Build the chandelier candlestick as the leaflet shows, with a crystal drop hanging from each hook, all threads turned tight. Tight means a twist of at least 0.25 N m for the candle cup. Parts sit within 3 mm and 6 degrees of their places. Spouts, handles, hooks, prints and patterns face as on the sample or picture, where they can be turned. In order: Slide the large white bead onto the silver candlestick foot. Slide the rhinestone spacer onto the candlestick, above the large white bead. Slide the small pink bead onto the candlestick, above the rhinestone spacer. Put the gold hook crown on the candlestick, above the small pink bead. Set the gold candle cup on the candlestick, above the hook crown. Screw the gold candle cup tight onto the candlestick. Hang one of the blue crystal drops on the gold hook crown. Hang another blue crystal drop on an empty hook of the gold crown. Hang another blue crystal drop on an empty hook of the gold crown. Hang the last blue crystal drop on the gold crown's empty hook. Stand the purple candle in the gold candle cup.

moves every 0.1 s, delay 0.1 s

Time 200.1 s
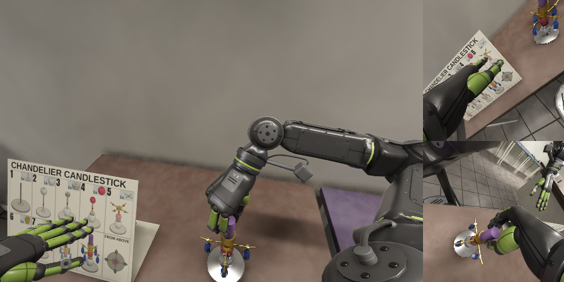C535 R511606311500600500426500432024t514526624i524565626m506565625r490542556l478542551e598566314 L425607282500600500467500406047t569412587i534356596m506345600r477352593l451377583e377534199

Rt501491500i500510499m500510500r500499504l501497503
R500498499t500499500i499503499m500503500r500499508l500498505
R500487499t500491500i499509500m500510500r500499506
R500473499t500491500i500510500m500510500l500500503
R499462499r500500502
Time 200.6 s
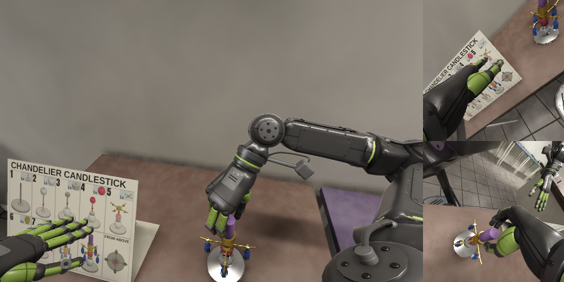C535 R511603311500600500426500432046t515516624i524578625m506578625r490540564l478539556e598566314 L425607282500600500467500406047t569412587i534356596m506345600r477352593l451377583e377534199

R497456501i500504500r500500502l501500502
R487468511
R473486523l500500502e460521528
R465498530
R464500531500500499500l500500501
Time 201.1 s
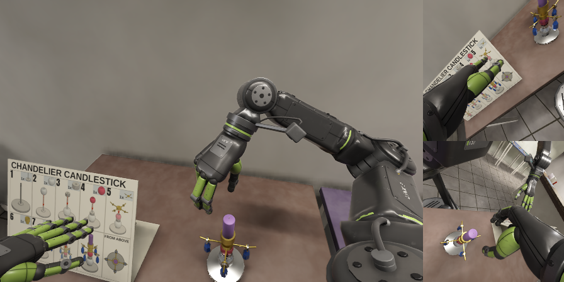C535 R503589319499600500426499433060t515509624i524584625m506584625r490540566l479539559e586572323 L425607283500600500467500406047t569412587i534356596m506345600r477352593l451377583e377534199

R470500526
R476499520
R486499511
R495499503
hold
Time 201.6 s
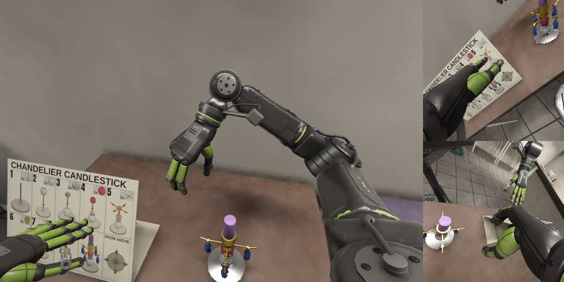C535 R491589330500600499426500433060t515509624i524584625m506584625r490540566l478539559e569576331 L425607282500600500467500406047t569412587i534356596m506345600r477352593l451377583e378534198

hold
hold
hold
hold
R501499499
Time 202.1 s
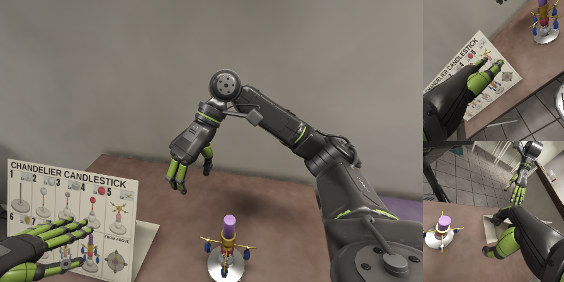C535 R491589330500600500426500433060t515509624i524584625m506584625r490540566l478539559e568576331 L425607282500600500467500406047t569412587i534356596m506345600r477352593l451377583e377534198

hold
hold
hold
hold
hold
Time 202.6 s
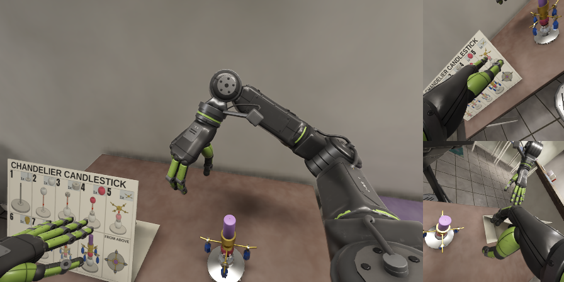C535 R491589330500600500426500433060t515509624i524584625m506584625r490540566l478539559e568576331 L425607282500600500467500406047t569412587i534356596m506345600r477352593l451377583e377534198

done
